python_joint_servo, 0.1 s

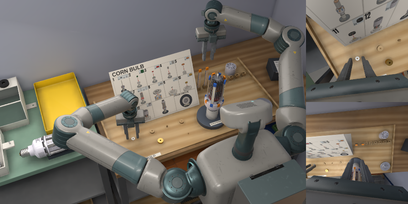R joints 114 32 -93 84 -70 102 -112, 639 -191 297, -1 1 -100, -24 -97 0, 27. L joints 109 46 -120 117 94 -69 52, 534 247 36, 0 0 -100, -27 -96 0, 37. Torso joints 570. Base. Camera -465 514 1468, 61 -23 -76, -38 -93 -2
right.servo_j([1.988, 0.559, -1.617, 1.470, -1.222, 1.777, -1.963])
right.gripper.move(0.027)
left.servo_j([1.898, 0.800, -2.096, 2.047, 1.646, -1.213, 0.900])
left.gripper.move(0.037)
torso.move(0.570)
base.move(0.000, 0.000, 0.000)

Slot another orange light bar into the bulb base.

right.servo_j([1.879, 0.596, -1.635, 1.426, -1.340, 1.708, -2.222])
